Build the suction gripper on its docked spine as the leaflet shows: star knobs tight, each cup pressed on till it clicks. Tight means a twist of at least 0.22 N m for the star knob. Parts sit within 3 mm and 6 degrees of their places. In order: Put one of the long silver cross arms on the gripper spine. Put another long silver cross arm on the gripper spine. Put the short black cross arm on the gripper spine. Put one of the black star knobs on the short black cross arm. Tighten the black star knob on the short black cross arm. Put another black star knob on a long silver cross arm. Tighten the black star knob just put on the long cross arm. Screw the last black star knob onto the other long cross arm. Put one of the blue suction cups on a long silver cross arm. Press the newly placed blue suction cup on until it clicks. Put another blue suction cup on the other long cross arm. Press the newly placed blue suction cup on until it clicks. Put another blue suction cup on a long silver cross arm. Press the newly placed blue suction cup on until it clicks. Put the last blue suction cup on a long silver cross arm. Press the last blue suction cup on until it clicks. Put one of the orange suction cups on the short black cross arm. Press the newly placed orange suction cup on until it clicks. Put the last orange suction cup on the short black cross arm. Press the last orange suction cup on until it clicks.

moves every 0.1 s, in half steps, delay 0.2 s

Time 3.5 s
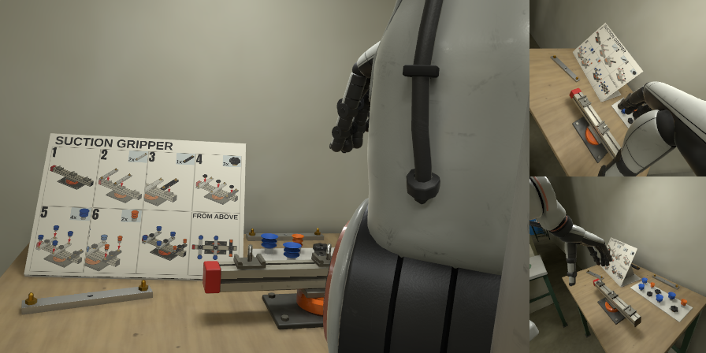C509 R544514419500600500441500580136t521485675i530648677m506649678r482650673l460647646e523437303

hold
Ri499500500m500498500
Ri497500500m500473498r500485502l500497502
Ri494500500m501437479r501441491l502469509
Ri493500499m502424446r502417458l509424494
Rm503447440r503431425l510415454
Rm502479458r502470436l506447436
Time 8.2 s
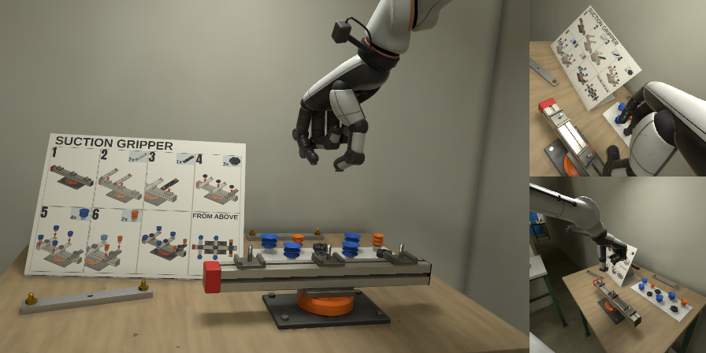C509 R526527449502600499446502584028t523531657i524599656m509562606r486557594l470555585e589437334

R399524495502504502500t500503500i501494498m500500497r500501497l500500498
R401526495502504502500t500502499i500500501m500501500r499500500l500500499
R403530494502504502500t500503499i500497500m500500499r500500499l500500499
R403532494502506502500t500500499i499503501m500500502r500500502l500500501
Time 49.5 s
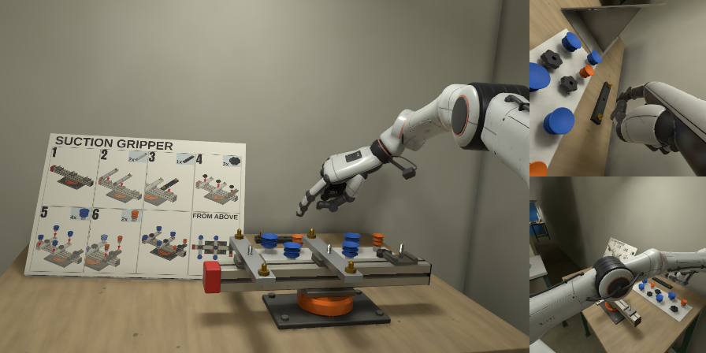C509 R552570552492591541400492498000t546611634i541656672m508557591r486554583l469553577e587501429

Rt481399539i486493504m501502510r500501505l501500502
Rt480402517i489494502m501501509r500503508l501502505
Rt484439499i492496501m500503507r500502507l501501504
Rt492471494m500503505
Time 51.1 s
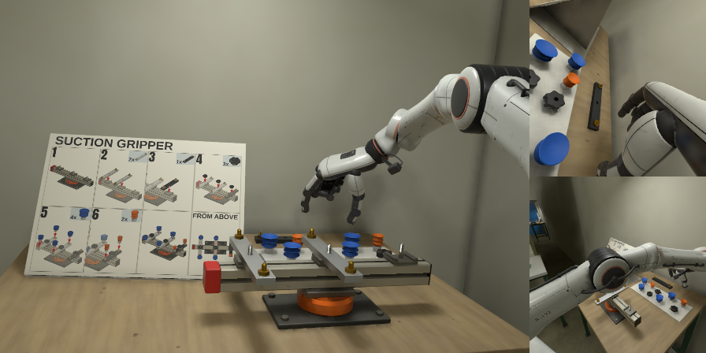C509 R548570551493595531404486523061t521511677i521624678m509562606r486557594l469555584e584493426

R485496493491524504500t500509491i500488487
R485498495491524504500t501510483i502488479
R487498495491524504500t501506487i502489484
R487496495491524502500t500503491i501497492
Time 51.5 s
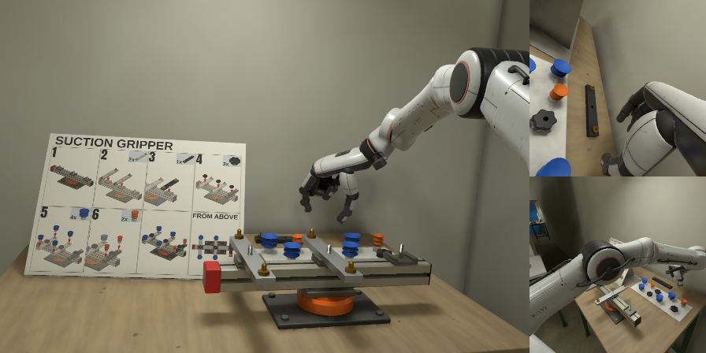C509 R545569550494596526410484540041t522523673i521609673m509562606r486557594l469555584e583489424

R485498495493524503500t501506494i500497499
R485498495493524503500t501509494i500498499m500500499r500500499
R487500495491524502500t501502498i500499500m499500500r499500500
R484498497492524500500t501500499i500499500m499500500
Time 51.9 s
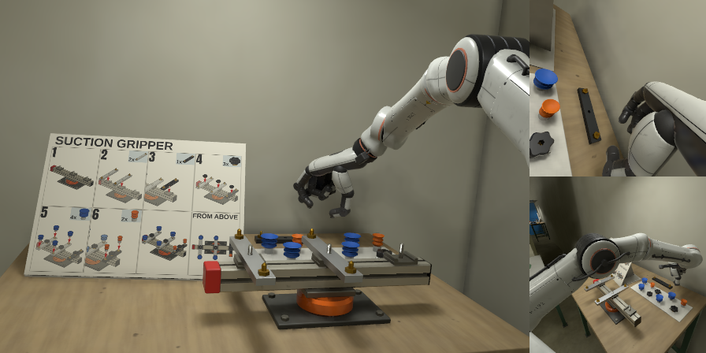C509 R542570549496598520419485557029t522531658i523600656m509562606r486557594l469555584e580484422

R484500497492524500500m500500501
R484502497494524501500m501500500
R484502497494524501500r501500500
R482502496494526501500
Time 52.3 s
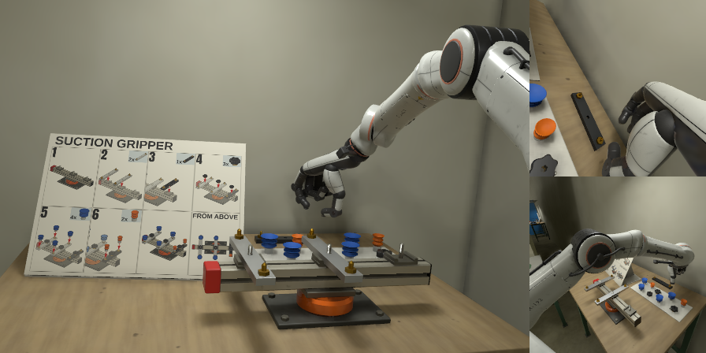C509 R539570548497599512434489574024t524535655i524598657m508562606r485557594l469555585e576482420

R484504497494526499500
R482506496492524498500
R482506496492524498500
R484508497494526499500
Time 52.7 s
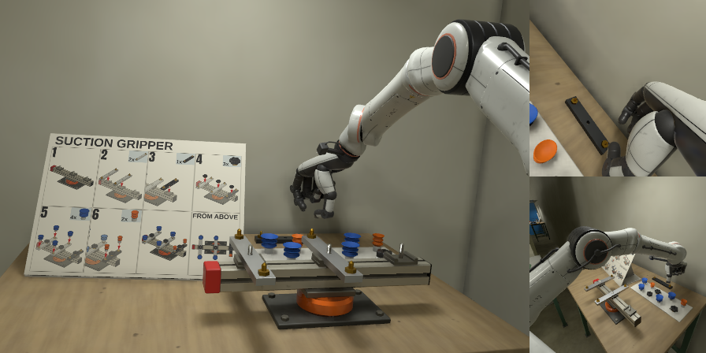C509 R535572548498600507450493586024t524535654i524598657m509562605r486557594l469555584e572481419

R484508497495526497500
R486514499495526497500
R486518499497524497500
R492524498498522498500
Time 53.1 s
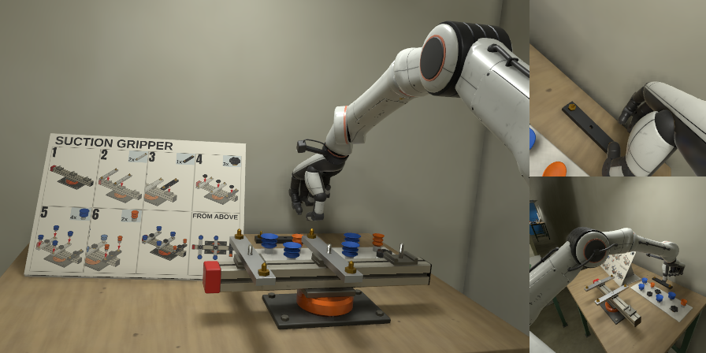C509 R532574548499600502468498595024t524535654i524598657m509562605r486557594l469555584e568483419

R496526499500518498500
R500520500500510498500
hold
R500500498
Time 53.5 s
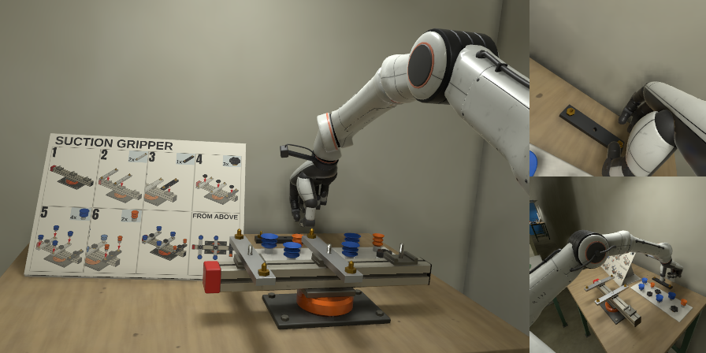C509 R530579548499600500482500598024t524535654i524598657m509562605r486557594l469555584e565485420

hold
hold
hold
R498512498
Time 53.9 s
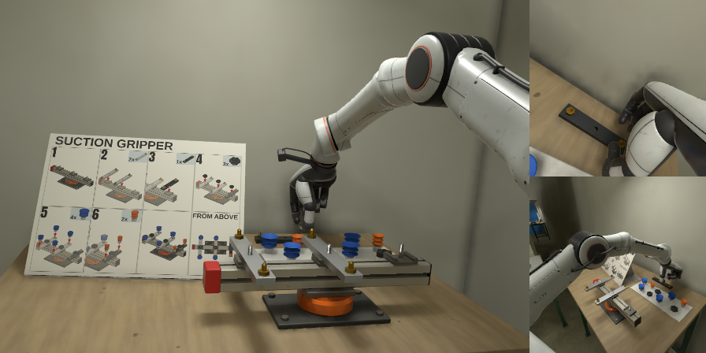C509 R530580548500600500483500599024t524535654i524598657m509562605r486557594l469555584e565486420

R498528498
R498540498
R498538500
R498530498
